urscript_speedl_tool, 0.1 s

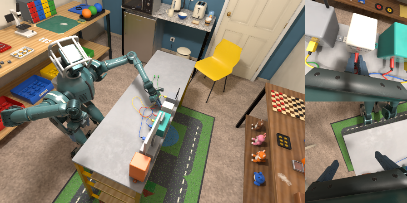R -308 898 585, 0 100 0, 38 0 93, 110. L 186 1111 1037, 54 81 -22, -37 -1 -93, 11. Base. Camera 1160, 8 72 69, 99 -11 0

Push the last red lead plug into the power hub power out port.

speedl(in_tool([0.000, 0.000, 0.000, 0.00, 0.00, 0.00]), a=5) # right
rq_move(0) # right
speedl(in_tool([0.018, -0.002, 0.013, 0.00, 0.00, 0.00]), a=5) # left
rq_move(255) # left
set_base([0.000, 0.000, 0.00])
